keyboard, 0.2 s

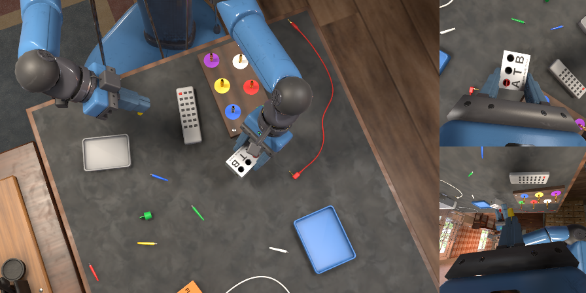R -160 1083 332, 74 67 -7, -15 26 95, 0. L 65 1210 254, -33 89 -32, -71 0 71, 50. Base. Camera 1293, 0 98 22, 100 0 0

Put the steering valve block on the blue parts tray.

R> d4 r3 s4 x1 L> a34 r23 w10 k4 e4 j4 x10
